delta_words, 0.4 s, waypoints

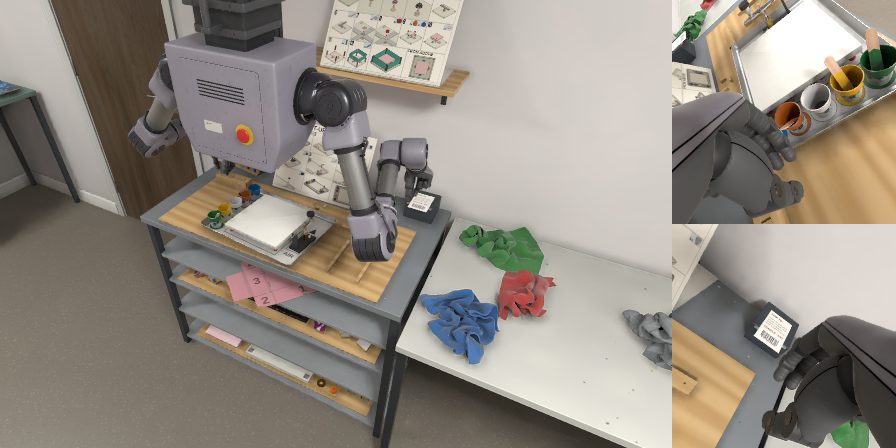R 262 766 1154, -4 100 -7, 45 8 89, 31, tips 15 24 124, 22 69 125, 5 70 125, -11 40 66, -27 38 59. L -444 873 1483, -19 98 9, -87 -21 44, 20, tips 15 -29 125, 22 -64 126, 5 -64 125, -11 -40 66, -27 -38 59. Base. Camera 1019, 1 61 79, 100 -2 0

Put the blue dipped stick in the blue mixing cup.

R away 1 open 1t500500500i500501500m500500500r500500500l499500499 L up 1 away 1 open 1t500500500i500500500r500500500l500500500 B575558500
